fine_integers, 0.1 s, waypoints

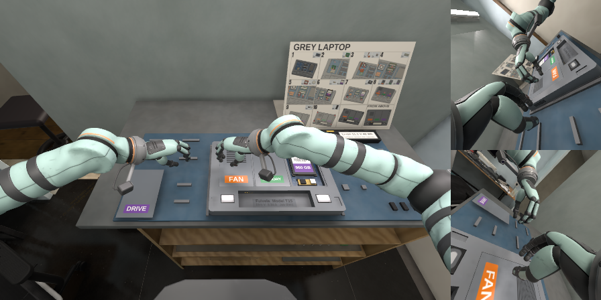R 463 -6 87, 10 20 -98, 46 86 22, 21, tips 13 23 105, 20 56 105, 5 56 105. L 455 124 99, 25 -25 -94, -44 83 -34, 20, tips 13 -23 104, 20 -56 105, 5 -55 105. Base. Head 0 43. Camera 141 1 524, 64 0 -77, 0 -100 0
46326,-600,8660,7455,29860,3379,2060,1317,2274,10485,1999,5583,10513,529,5604,10498,45513,12418,9909,-7295,28276,-4539,1997,1294,-2303,10429,1996,-5575,10545,517,-5544,10542,0,0,0,-13,7521

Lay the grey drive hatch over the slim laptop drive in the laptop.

44013,8554,7995,7198,30021,3020,2065,1305,2284,10480,2000,5587,10511,530,5590,10493,43119,21669,7989,-7450,28609,-4463,2001,1287,-2301,10425,1991,-5511,10556,516,-5500,10513,-10,30,3,-67,7522
